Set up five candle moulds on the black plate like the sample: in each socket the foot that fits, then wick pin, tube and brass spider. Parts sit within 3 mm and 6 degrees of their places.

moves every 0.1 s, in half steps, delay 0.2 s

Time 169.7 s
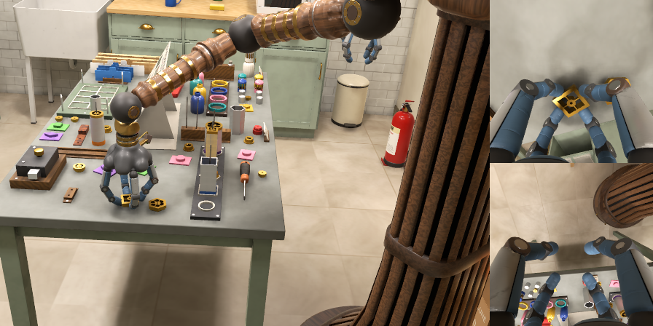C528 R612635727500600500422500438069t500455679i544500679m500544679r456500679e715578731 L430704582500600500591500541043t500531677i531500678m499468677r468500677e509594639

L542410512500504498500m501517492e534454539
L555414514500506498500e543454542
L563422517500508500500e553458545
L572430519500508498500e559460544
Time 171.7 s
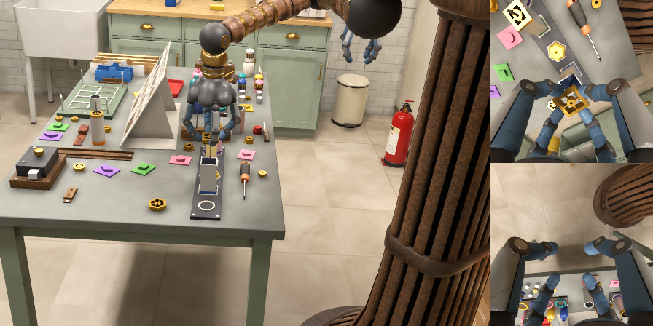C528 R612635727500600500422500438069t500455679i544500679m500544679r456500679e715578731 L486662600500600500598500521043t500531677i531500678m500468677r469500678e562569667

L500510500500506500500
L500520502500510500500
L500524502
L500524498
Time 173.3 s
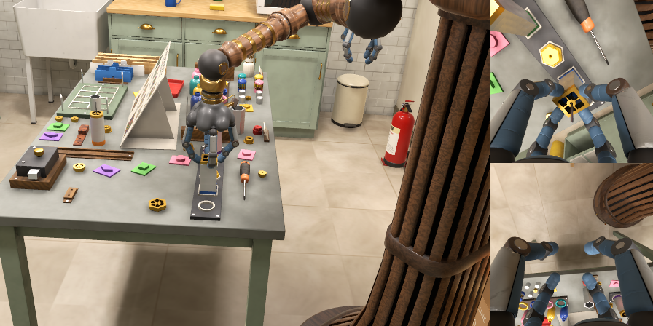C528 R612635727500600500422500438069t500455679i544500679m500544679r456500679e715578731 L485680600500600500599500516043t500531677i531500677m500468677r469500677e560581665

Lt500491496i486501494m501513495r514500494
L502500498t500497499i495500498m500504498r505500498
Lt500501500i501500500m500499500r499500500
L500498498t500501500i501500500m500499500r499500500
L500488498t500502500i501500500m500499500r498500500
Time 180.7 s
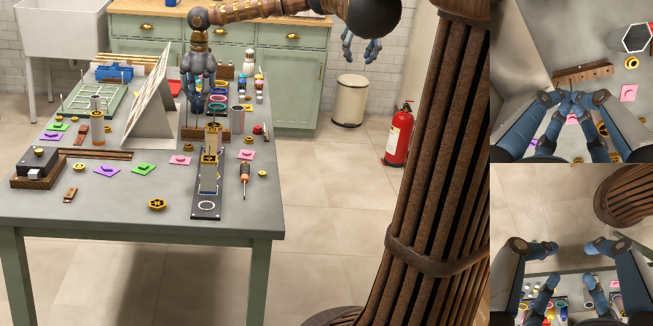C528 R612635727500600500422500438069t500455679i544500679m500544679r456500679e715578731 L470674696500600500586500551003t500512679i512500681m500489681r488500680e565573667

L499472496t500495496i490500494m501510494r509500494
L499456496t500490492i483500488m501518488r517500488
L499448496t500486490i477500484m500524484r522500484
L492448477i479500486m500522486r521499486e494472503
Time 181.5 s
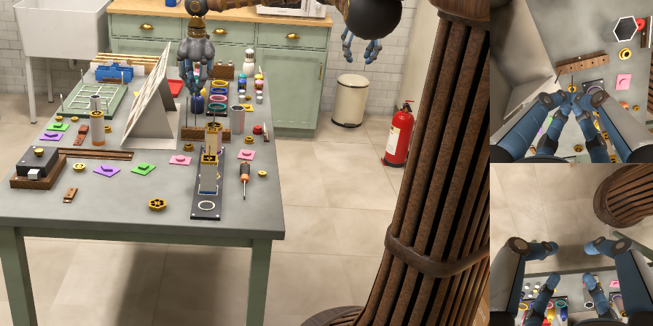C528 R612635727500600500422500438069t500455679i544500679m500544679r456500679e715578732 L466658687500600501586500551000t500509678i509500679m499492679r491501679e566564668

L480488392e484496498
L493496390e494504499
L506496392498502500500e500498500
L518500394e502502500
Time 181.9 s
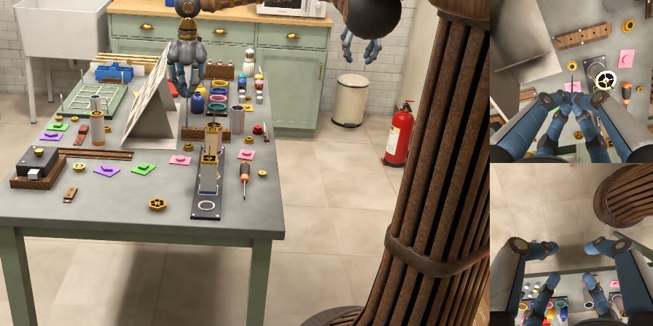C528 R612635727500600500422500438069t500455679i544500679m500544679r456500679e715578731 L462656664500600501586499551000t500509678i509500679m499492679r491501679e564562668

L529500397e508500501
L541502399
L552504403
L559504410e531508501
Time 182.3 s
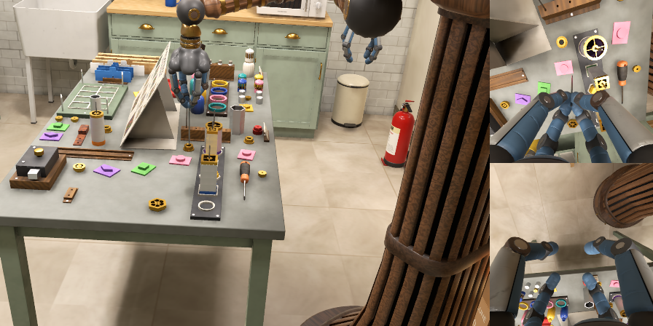C528 R612635727500600500422500438069t500455679i544500679m500544679r456500679e715578731 L470657639500600501586500550000t500509678i509500679m499492679r491501679e566562668

L566510417e528506500
L561518432e528512500
L544528455e520520499
L522524474e508516499
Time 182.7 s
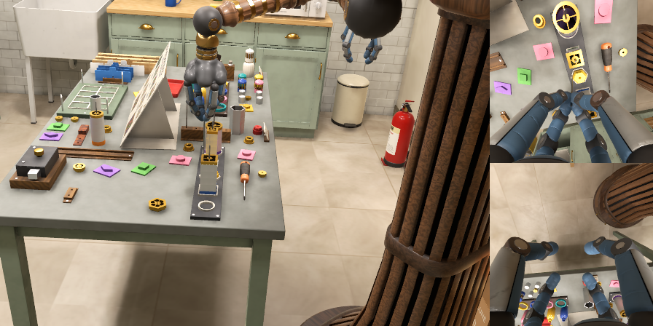C528 R612635727500600500422500438069t500455679i544500679m500544679r456500679e715578731 L484660623499600501586500550000t500509678i509500679m499492679r491501679e573563668

L508512489
hold
L500500498
L500498498500502500500
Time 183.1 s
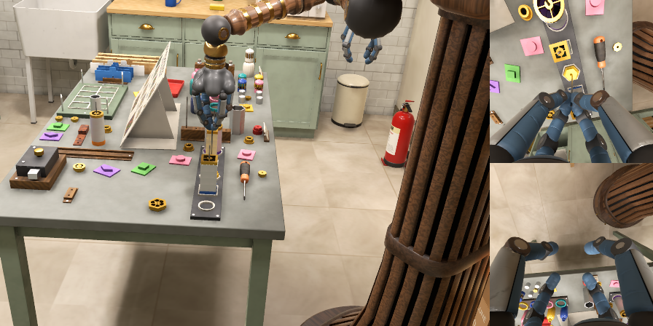C528 R612635727500600500422500438069t500455679i544500679m500544679r456500679e715578731 L486662621500600500586500550000t500509678i509500679m499492679r491501679e574565668

hold
hold
L495508497
L493514495
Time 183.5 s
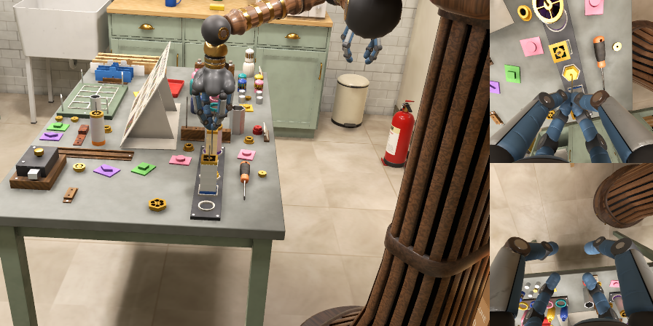C528 R612635727500600500422500438069t500455679i544500679m500544679r456500679e715578731 L486662621500600500587500550000t500509678i509500679m499492679r491501679e574565668

L495516495
L497516496
L502514498
L504514497
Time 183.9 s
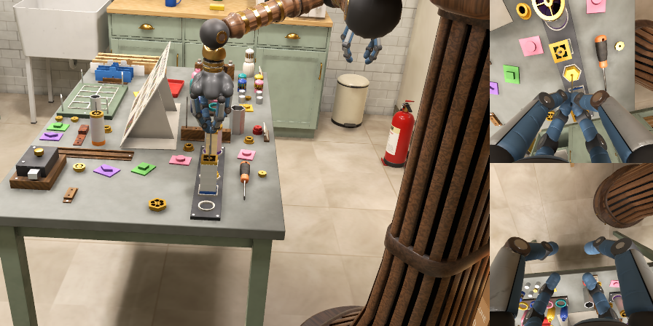C528 R612635727500600500422500438069t500455679i544500679m500544679r456500679e715578731 L485666621500600500587500550000t500509678i509500679m499492679r491501679e573568668

L504516497
L501518496
L501518496
L500516498
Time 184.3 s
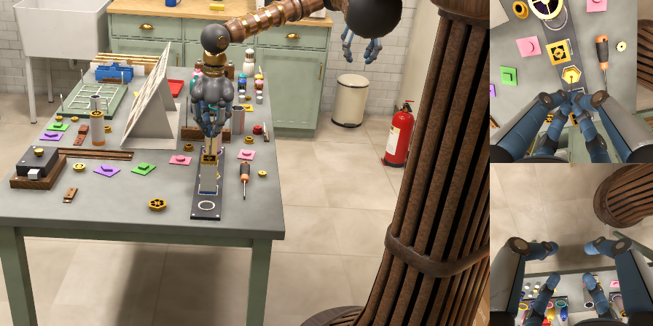C528 R612635727500600500422500438069t500455679i544500679m500544679r456500679e715578731 L485669621500600500587500550000t500509678i509500679m499492679r491501679e573570668

L500508498
hold
hold
hold
Lt500493496i489501494m500511494r510499494
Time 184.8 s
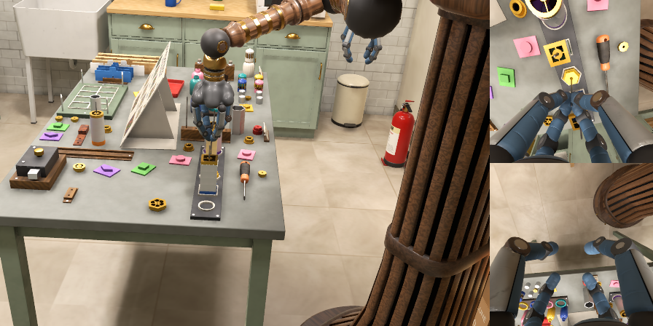C528 R612635727500600500422500438069t500455679i544500679m500544679r456500679e715578731 L485671621500600500587500550000t500510678i509500679m499491679r491501679e573571667

Lt500499500i499500500m500501500r501500500
L500498498t500501500i501500500m500499500r499500500
L500494498t500502500i502500500m500499500r499500500
L500478498t500502499i502500499m500498499r498500499e500482502
L500454500t500502499i502500499m500498499r498500499e505468503
L504428514t500508500i509500499m500489499r491500499e517450504
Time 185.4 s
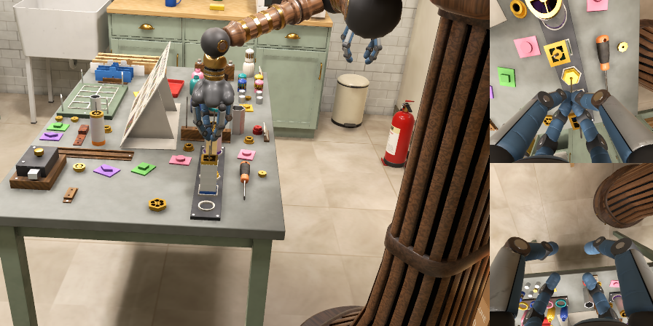C528 R612635727500600500422500438069t500455679i544500679m500544679r456500679e715578731 L485669621500600500587500550003t500512679i511500680m499489680r489501679e574570668

L508416529500498500500t500513501i514500500m501485500r487499500
L514428554500496500500t500517500i518500500m501482500r483499500
L520452576500496498500t500518500i519500500m501482500r481499501
L522478592500496498500t500517500i518500500m500482500r481500501
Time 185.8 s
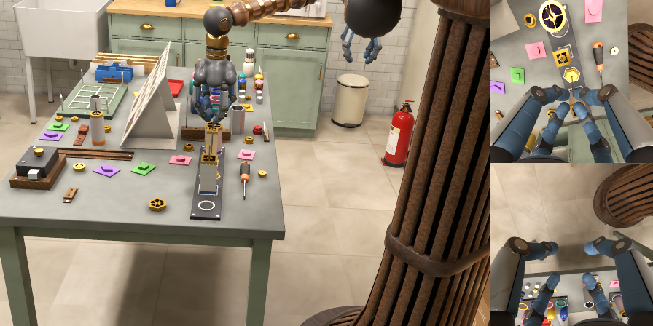C528 R612635727500600500422500438069t500455679i544500679m500544679r456500679e715578731 L487653629499600500586500551029t500525679i523500678m500476679r477500678e580559668

L521500598500494500500r487500501e550488495
L521516598t500505500
L523524598502496500500
L523528596502494500500
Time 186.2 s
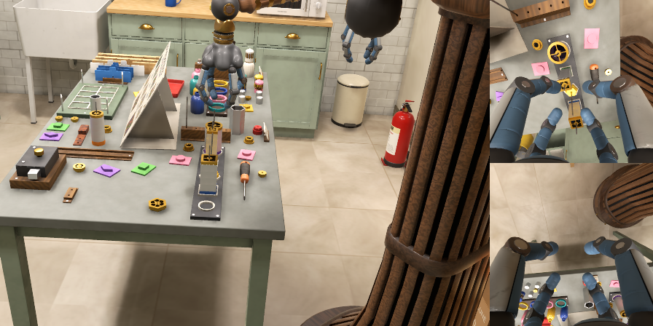C528 R612635727500600500422500438069t500455679i544500679m500544679r456500679e715577731 L492653653500600499584500554062t500541679i541500678m500459679r459500679e591556667

L523530596e522514497
Re498506500 L525532595502496500500e516516498
L525532595502496500500e510520499
Re500498500 L522532594502496502500e504522499
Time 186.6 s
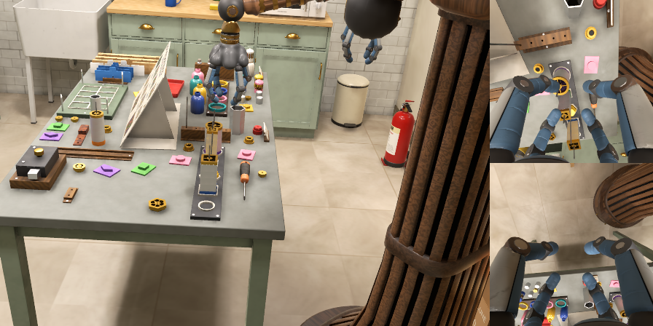C528 R612635727500600500422500438069t500455679i544500679m500544679r456500679e715578731 L497660675500600499582500558063t500541679i541500678m500459679r459500679e596560666

L522534594502496502500e500528498
L522532594504496499500e492524501
L522540590504494499500e482530503
L520540590e482536501
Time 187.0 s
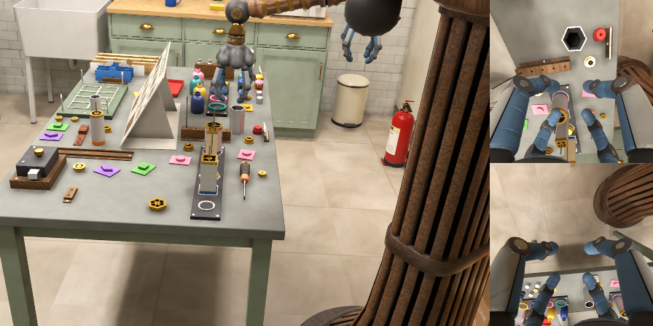C528 R612635727500600500422500438069t500455679i544500679m500544679r456500679e715577731 L501666694500600499580500560063t500541679i541500678m500459679r459500679e597564666

L519538586502496500500e474530502
L515544560
L507536535
L502520514504500501500
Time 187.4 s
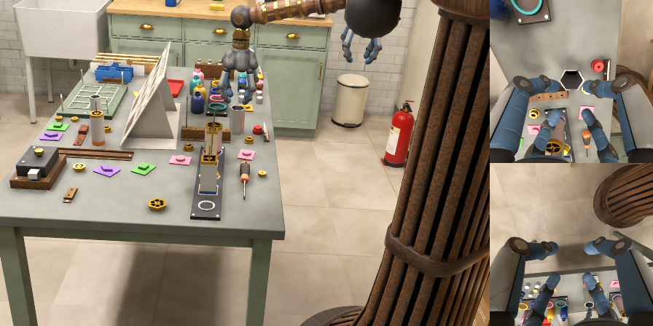C528 R612635728500600500422500438069t500455679i544500679m500544679r456500679e715578732 L506677713500600499578500562063t500541679i541500678m500459679r459500679e593571666

hold
hold
hold
L499512496
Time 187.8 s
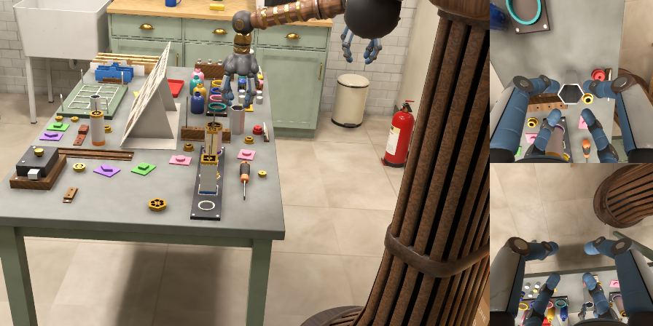C528 R612635727500600500422500438069t500455679i544500679m500544679r456500679e715578732 L506679714500600500578500563063t500541679i541500678m500459679r459500679e592573666

L497528496
L497536496
L499534496
L501528496e488518498
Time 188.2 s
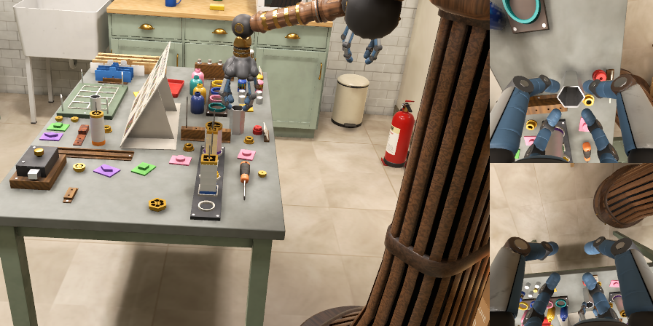C528 R612635727500600500422500438069t500455679i544500679m500544679r456500679e715578732 L506684714500600500578500563063t500541679i541500678m500459679r459500679e591576666

L501518496e488508500
L499508496
hold
hold
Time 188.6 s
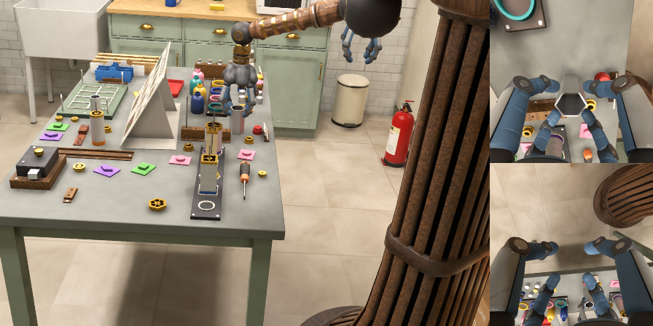C528 R612635727500600500422500438069t500455679i544500679m500544679r456500679e715578731 L506688714500600500578500562063t500541679i541500678m500459679r459500679e590578665

Lt500498500i498500500m500502500r503500499
Lt500492500i492500500m500508500r509500499
Lt500489500i489500500m500511500r512500500
Lt500490500i489500500m500511500r510500500
Lt500498499i496500498m500504498r504500498
Lt500494496i489500494m500511494r511500494
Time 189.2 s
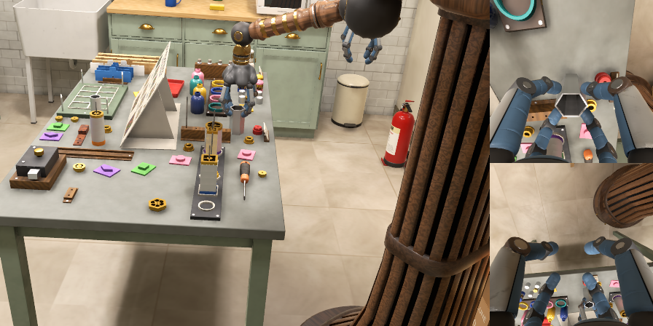C528 R612635727500600500422500438069t500455679i544500679m500544679r456500679e715578731 L506688714500600500578500562048t500533679i534500680m500466680r467500680e590578665

Lt500488493i482500490m500518490r518500490
Li482500491m500518491r518500491
L499492496m500517492
L499472494r517499492
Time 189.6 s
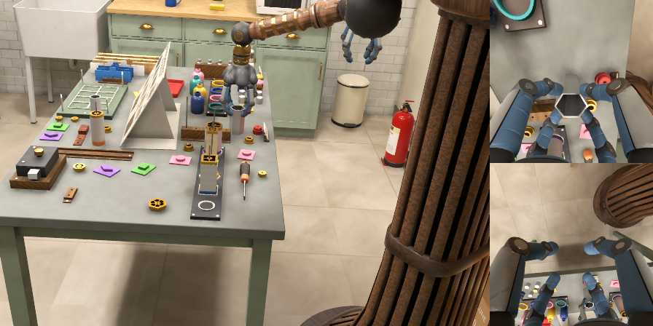C528 R612635727500600500422500438069t500455679i544500679m500544679r456500679e715578731 L506689714500600500578500562046t500533678i533500678m500467678r468501678e590578665

L499448492
L494422477500498500500i483501492
L492406459e513444506
L487406441e515438504
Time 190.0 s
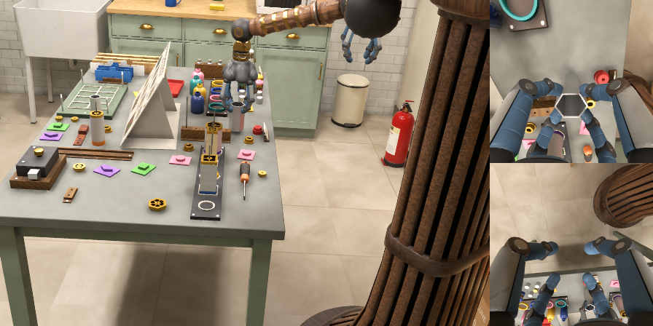C528 R612635727500600500422500438069t500455679i544500679m500544679r456500679e715578731 L505681713500600501578500563045t500532678i533500678m500467678r468501678e593573666

L485412429500498498500
L480420420498496500500
L479430412498496500500
L478436408e498462500
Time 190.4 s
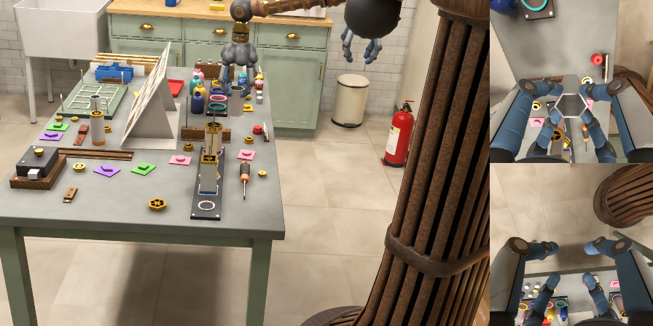C528 R612635727500600500422500438069t500455679i544500679m500544679r456500679e715578732 L502660698500600501577500564045t500532678i533500678m500467678r468500678e598560666

L478438406498498498500e492460501
L477442402498496498500e492466501
L477448400498496500500e488468500
L477450398498496500500
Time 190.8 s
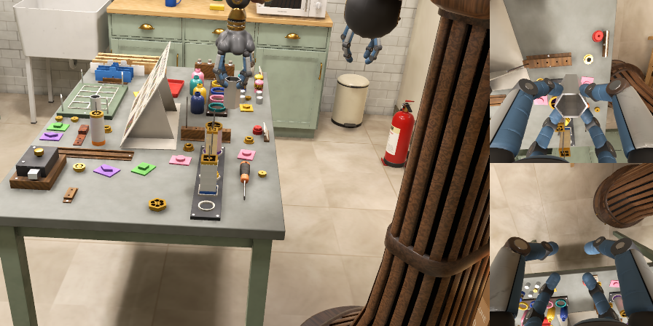C528 R612635727500600500422500438069t500455679i544500679m500544679r456500679e715577731 L498646678500600501575499566045t500532678i533500678m500467678r468500678e599551666

L477450398498496498500
L475450399
L474456397498496500500e468476505
L474462395498496500500e458474504
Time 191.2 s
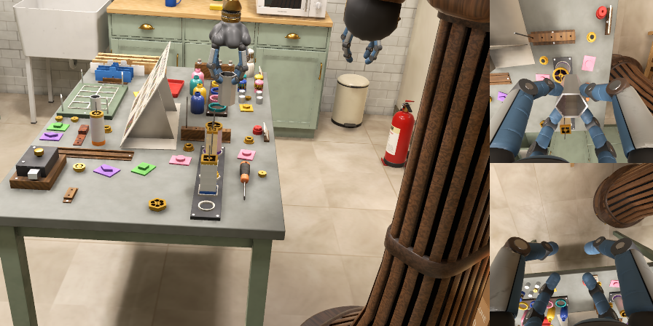C528 R612635727500600500422500438069t500455679i544500679m500544679r456500679e715578732 L494637660500600501574499567045t500532678i533500678m500467678r468500678e595545666

L476472394498496500500e450482504
L476492396i483502492m499516493e450496505
L477512404498496500500
L482546422
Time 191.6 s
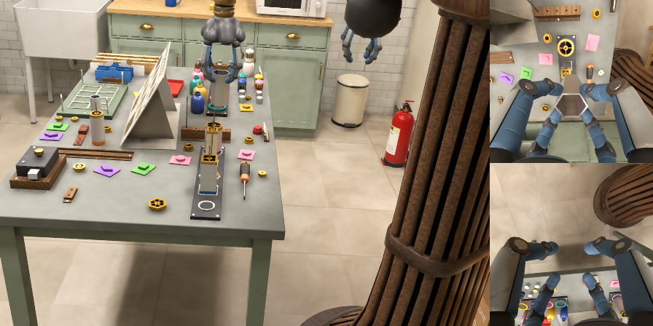C528 R612635727500600500422500438069t500455679i544500679m500544679r456500679e715578731 L488630634500600501572500569045t500532678i533500678m500467678r468500678e585540666

L485576442
L493596465e467558507
L497604482
L499606494
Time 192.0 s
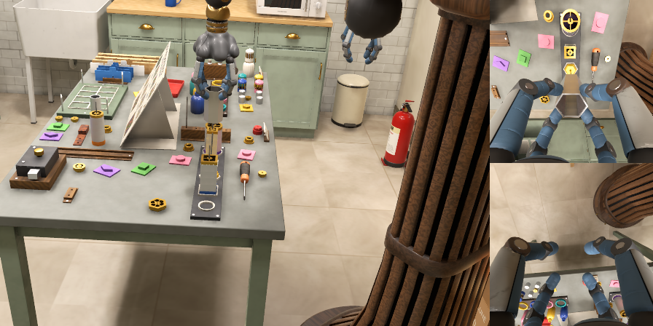C528 R612635727500600500422500438069t500455679i544500679m500544679r456500679e715578731 L485643622500600500571500570045t500532678i533500678m500467678r468500678e574549668

L501602496
L502584498e490552498
L500562498
L500532498
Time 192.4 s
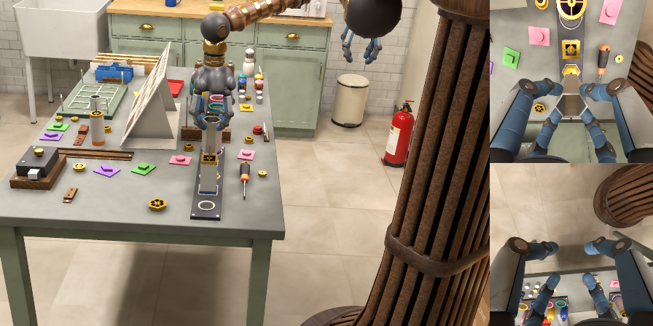C528 R612635727500600500422500438069t500455679i544500679m500544679r456500679e715578731 L486668621500600500571500570045t500533678i533500678m500467678r468500678e571564668

hold
hold
hold
L499512496
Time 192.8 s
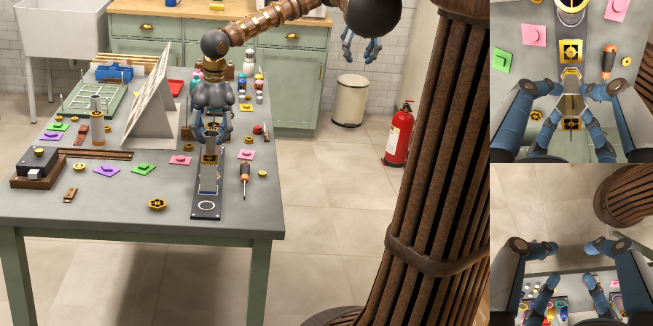C528 R612635727500600500422500438069t500455679i544500679m500544679r456500679e715578731 L485672621500600500571500570045t500533678i533500678m500467678r468500678e571566668

L499526496i483503492m498516493r518498492
L499530496
L499524496
L499518496
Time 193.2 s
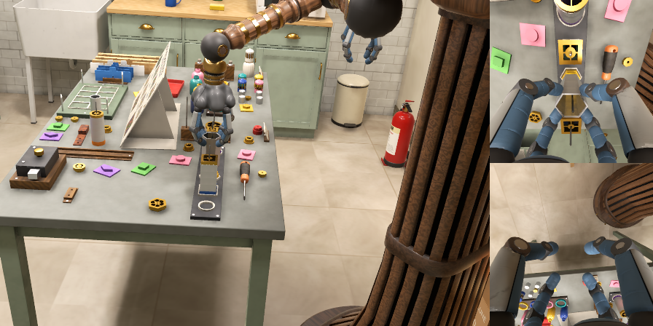C528 R612635727500600500422500438069t500455679i544500679m500544679r456500679e715578731 L486676621500600500571500570045t500533678i533500678m500467678r468500678e571570668

L502516498
L502516498
L499516496
hold
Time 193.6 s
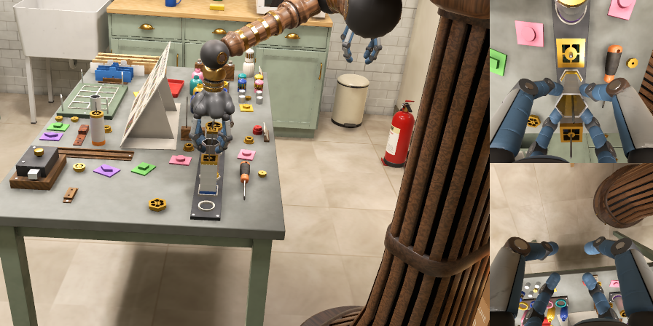C528 R612635727500600500422500438069t500455679i544500679m500544679r456500679e715578731 L486680621500600500571500570045t500533678i533500678m500467678r468500678e571572667

L499502496
hold
hold
Lt500491496i487502494m498512495r513499494
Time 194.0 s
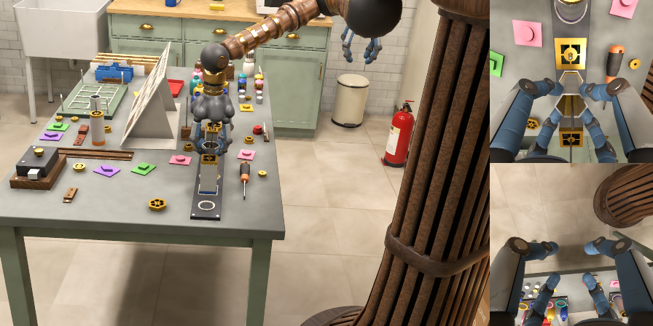C528 R612635727500600500422500438069t500455679i544500679m500544679r456500679e715578731 L485682621500600500571500570045t500532678i533500678m500467678r468500678e570573667

Lt500497498i495501498m499504498r505500498
L500498498t500501500i501500500m500499500r499500500
L500494498t500501500i501500500m500499500r499500500
L500476498t500502500i502500500m500498500r498500500e498480502
L500452498t500502500i502500500m500498500r498500500
L505426505t500503500i503500500m500497500r497500500
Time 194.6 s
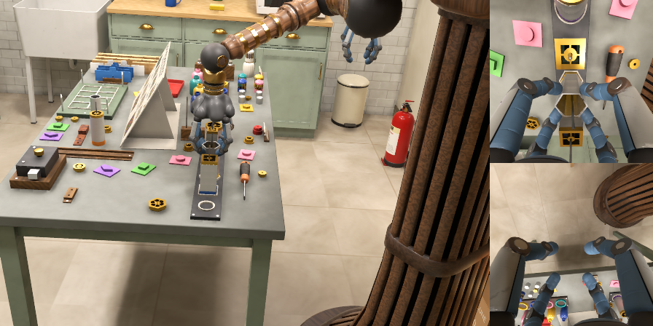C528 R612635727500600500422500438069t500455679i544500679m500544679r456500679e715578731 L486680621500600500571500570050t500535678i535500678m500465678r466500678e570571667

L511412519r497500500
L518414536t500503500i502500500m500498500r497500500e539434502
L526430555i502500500m500498500r497500500
L533454574t500502501m500498501
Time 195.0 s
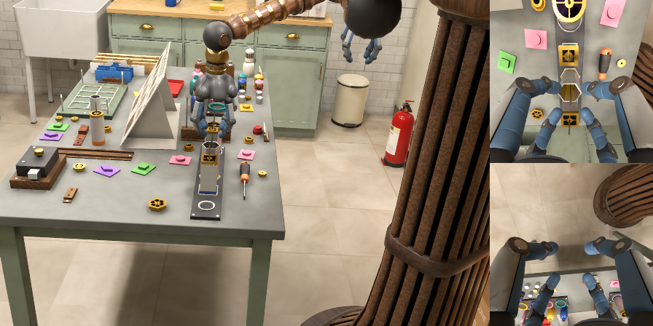C528 R612635727500600500422500438069t500455679i544500679m500544679r456500679e715578731 L488660628500600500571500570057t500538678i538500678m500462678r462500678e577559668

L539476585i501500501
L542496591e563488490
L542508591e553492490
L542512591e551496490
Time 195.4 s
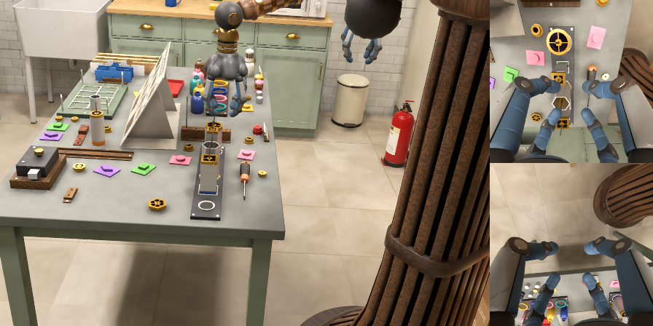C528 R612635727500600500422500438069t500455679i544500679m500544679r456500679e715578731 L496656644500600500571500570060t500540679i540500679m500460679r460500678e592553667

L539512585502500500500
L533510570
L524506549
L512502525
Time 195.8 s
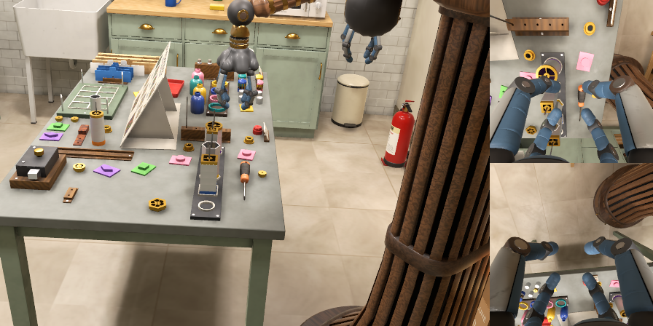C528 R612635727500600500422500438069t500455679i544500679m500544679r456500679e715577731 L504659663500600499571500571060t500540679i540500679m500460679r460500678e602553665

L503500504
hold
hold
hold
